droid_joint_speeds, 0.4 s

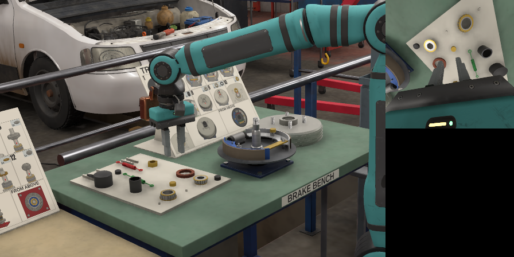R joints -13 -5 110 0 74 42, 587 117 905, 0 -1 -100, 48 88 -1, 30. Camera -313 1446 1466, 51 -81 -30, -85 -52 -5

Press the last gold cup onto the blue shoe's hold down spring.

[-0.02, 0.04, 0.11, 0.00, -0.16, 0.02, 0.73]
